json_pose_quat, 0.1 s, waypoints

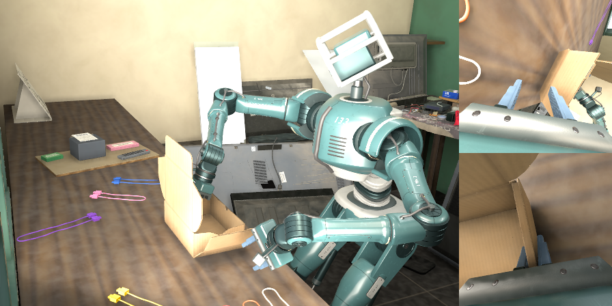R 541 -133 818, 39 2 -92, 4 -100 -1, 9. L 497 248 861, 17 -72 -67, 23 -63 74, 55. Base. Camera 1025 1261 1516, -39 -87 -31, -92 40 3
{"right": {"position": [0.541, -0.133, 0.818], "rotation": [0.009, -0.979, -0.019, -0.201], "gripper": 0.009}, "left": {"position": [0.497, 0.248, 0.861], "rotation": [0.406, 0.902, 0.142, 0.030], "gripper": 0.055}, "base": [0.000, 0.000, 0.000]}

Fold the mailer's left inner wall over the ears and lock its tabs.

{"right": {"position": [0.543, -0.137, 0.800], "rotation": [0.007, -0.977, -0.010, -0.212], "gripper": 0.007}, "left": {"position": [0.500, 0.153, 0.875], "rotation": [0.408, 0.902, 0.137, 0.032]}, "base": [0.000, 0.000, -0.001]}
